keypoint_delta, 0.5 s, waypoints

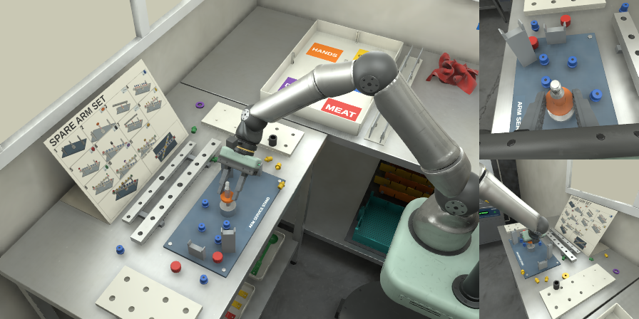R -28 1008 814, -33 71 -62, -88 0 47, 36. Camera 1089, 0 73 68, 100 0 0

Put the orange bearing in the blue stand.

R500531500468500517530500483
